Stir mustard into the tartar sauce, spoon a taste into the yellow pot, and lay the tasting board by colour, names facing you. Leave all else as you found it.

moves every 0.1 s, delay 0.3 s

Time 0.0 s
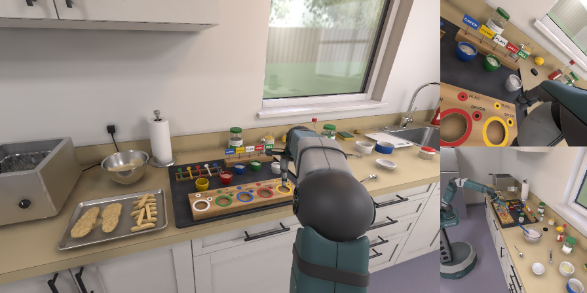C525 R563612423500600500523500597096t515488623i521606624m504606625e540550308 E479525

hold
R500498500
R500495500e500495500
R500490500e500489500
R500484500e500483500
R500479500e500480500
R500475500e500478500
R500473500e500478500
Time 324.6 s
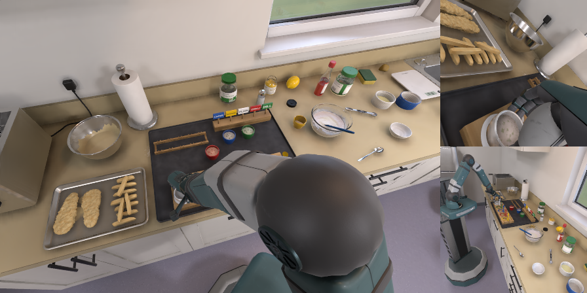C555 R468671322500600500435500576061t515507625i524583625m506583626e522545265 E540555

R500487500
R501475501
R503465504
R508460513501502499500
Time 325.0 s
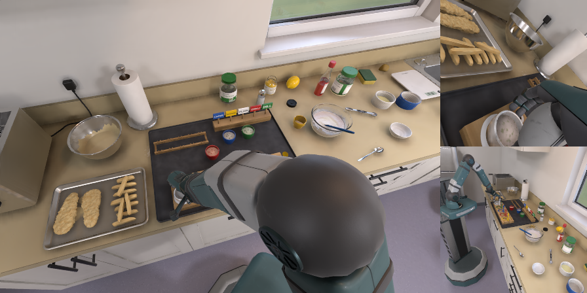C555 R468670322500600500435500576068t515505625i524588625m506588626e522545265 E540555

R513463523501504499500
R519472535501506499500
R524482544501507498500
R528491549501507498500
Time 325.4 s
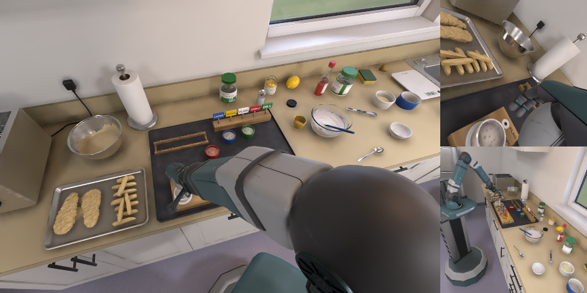C555 R470658325500600501436499577068t515505625i524588625m506588626e528540259 E540555

R529497551501507498500
R529502551502507498500
R529507549502507498500
R527514544501506499500
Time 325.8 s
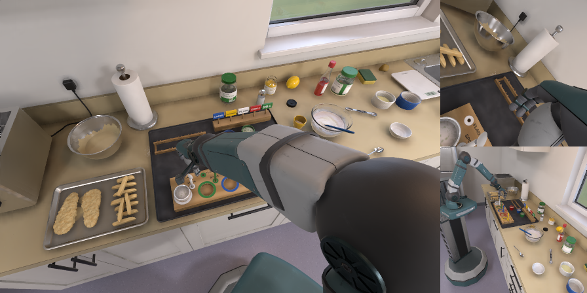C555 R478649341502600502443500582068t515505625i524588625m506588626e533540261 E540555

R523520538501505499500
R516523526501503499500
R510521515
R504513506
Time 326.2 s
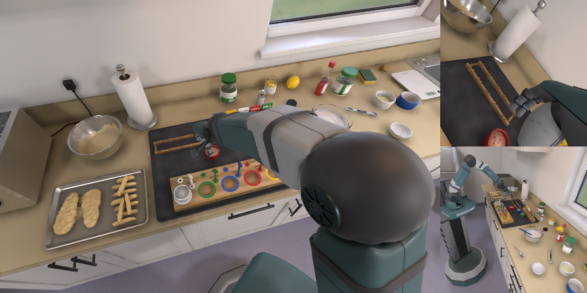C555 R489652360505600503451500587068t515505625i524588625m506588626e533545272 E540555

R502505502501500500500
hold
hold
R500504499
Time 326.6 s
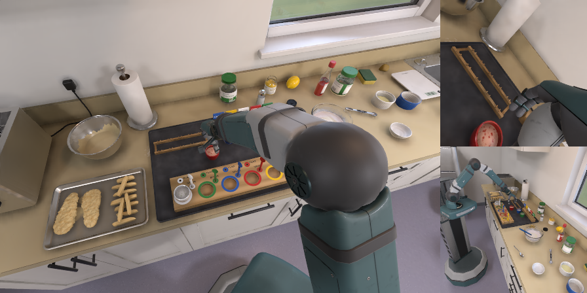C555 R493660368506600503454500589068t515505625i524588625m506588626e533551279 E540555

R500510499
R500518499
R500522500
R500523500
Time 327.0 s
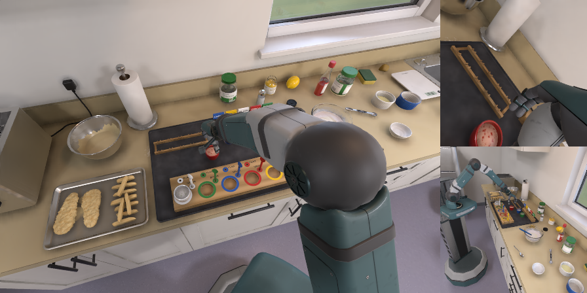C555 R494660368506600504454500589068t515505625i524588625m506588626e533551280 E540555

R500520500
R500517499
R500513499
R500508500
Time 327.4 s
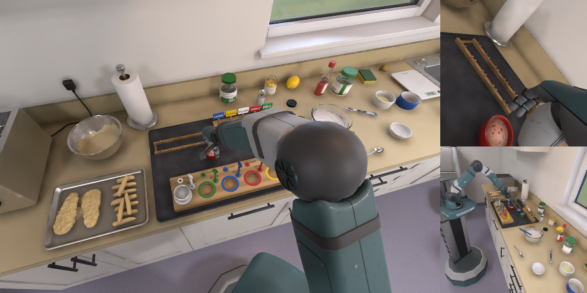C555 R494669368506600503454500589068t515505625i524588625m506588626e531555283 E540555

hold
hold
hold
Rt500504500i500495500m500495500
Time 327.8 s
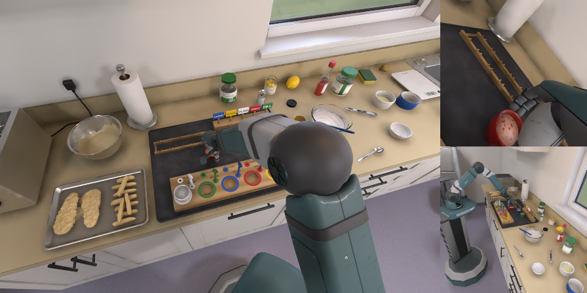C555 R493674368506600503454500589068t515505625i524588625m506588626e530558286 E540555

hold
Ri500495500m500495500
Rt500503500i500495500m500495500
Rt500503500i500495500m500495500
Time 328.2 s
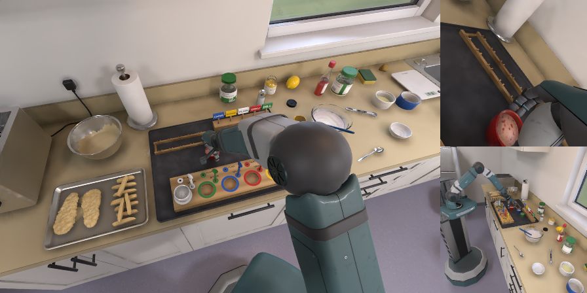C555 R493674368506600504454500589066t515506625i524587625m506587626e530558286 E540555

Rt500503500i500495500m500494500
Rt500504500i500495500m500494500
Rt500504500i500495500m500494500
Rt500501500i500499500m500499499
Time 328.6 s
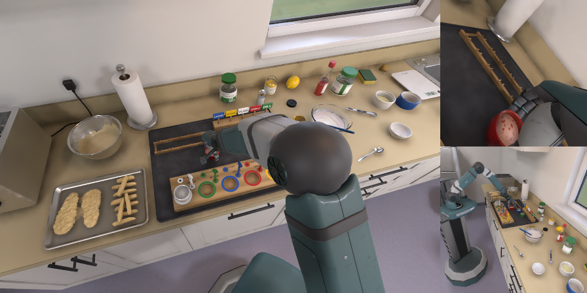C555 R493674368506600504454500589055t515510625i524580625m506581626e530558286 E540555

Rt500506500i500499500m500498499
Rt501511499i499497499m500497498
Rm500496499
R500498500t501512499i499494500m500494499
